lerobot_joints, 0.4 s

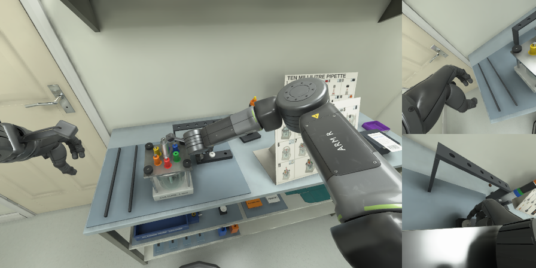R joints 98 18 -126 92 -124 69 -60, 536 -119 843, 0 0 -100, 87 -50 0, 17, tips 13 26 124, 16 71 125, 6 45 63, -10 43 56, -22 42 51. L joints 132 65 -122 131 70 -70 74, 416 254 1055, 0 0 -100, -100 -8 0, 40, tips 15 -19 124, 24 -74 126, 6 -74 125, -10 -40 66, -21 -39 59. Torso joints 308. Base. Head -13 41. Camera 89 -17 1404, 71 -16 -68, -22 -98 1
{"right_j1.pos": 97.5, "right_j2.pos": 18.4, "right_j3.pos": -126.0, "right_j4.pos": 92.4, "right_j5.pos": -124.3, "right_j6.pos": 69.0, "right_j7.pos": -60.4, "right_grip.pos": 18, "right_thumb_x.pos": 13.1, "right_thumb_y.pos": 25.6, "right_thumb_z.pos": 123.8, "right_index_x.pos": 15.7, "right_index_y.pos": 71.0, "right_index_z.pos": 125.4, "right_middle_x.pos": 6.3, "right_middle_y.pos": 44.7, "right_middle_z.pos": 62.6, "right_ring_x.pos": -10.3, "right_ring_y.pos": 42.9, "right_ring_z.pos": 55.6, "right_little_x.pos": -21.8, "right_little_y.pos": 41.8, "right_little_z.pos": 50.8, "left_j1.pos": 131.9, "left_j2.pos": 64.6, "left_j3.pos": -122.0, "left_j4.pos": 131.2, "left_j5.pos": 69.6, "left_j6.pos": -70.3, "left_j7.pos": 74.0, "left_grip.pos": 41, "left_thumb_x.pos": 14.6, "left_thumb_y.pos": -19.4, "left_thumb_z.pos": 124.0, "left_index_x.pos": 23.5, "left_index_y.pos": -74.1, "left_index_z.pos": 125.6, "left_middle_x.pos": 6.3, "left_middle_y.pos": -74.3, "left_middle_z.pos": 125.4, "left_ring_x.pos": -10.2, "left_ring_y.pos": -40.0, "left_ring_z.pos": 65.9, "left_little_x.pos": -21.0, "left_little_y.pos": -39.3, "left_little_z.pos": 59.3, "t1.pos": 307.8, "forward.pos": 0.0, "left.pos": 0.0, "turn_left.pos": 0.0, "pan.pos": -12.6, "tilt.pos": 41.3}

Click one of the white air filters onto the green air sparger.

{"right_j1.pos": 97.7, "right_j2.pos": 18.4, "right_j3.pos": -125.8, "right_j4.pos": 92.5, "right_j5.pos": -124.0, "right_j6.pos": 69.2, "right_j7.pos": -60.4, "right_grip.pos": 16, "right_thumb_x.pos": 15.5, "right_thumb_y.pos": 24.3, "right_thumb_z.pos": 123.6, "right_index_x.pos": 15.6, "right_index_y.pos": 69.6, "right_index_z.pos": 125.0, "right_middle_x.pos": 6.2, "right_middle_y.pos": 43.2, "right_middle_z.pos": 69.6, "right_ring_x.pos": -10.3, "right_ring_y.pos": 40.4, "right_ring_z.pos": 60.1, "right_little_x.pos": -20.9, "right_little_y.pos": 40.3, "right_little_z.pos": 55.9, "left_j1.pos": 131.9, "left_j2.pos": 64.6, "left_j3.pos": -122.0, "left_j4.pos": 131.1, "left_j5.pos": 69.6, "left_j6.pos": -70.3, "left_j7.pos": 74.0, "left_grip.pos": 41, "left_thumb_x.pos": 14.7, "left_thumb_y.pos": -19.1, "left_thumb_z.pos": 124.0, "left_index_x.pos": 23.5, "left_index_y.pos": -74.1, "left_index_z.pos": 125.6, "left_middle_x.pos": 6.3, "left_middle_y.pos": -74.3, "left_middle_z.pos": 125.3, "left_ring_x.pos": -10.3, "left_ring_y.pos": -40.4, "left_ring_z.pos": 65.5, "left_little_x.pos": -20.7, "left_little_y.pos": -39.4, "left_little_z.pos": 59.2, "t1.pos": 307.7, "forward.pos": 0.0, "left.pos": 0.0, "turn_left.pos": 0.0, "pan.pos": -12.5, "tilt.pos": 41.3}
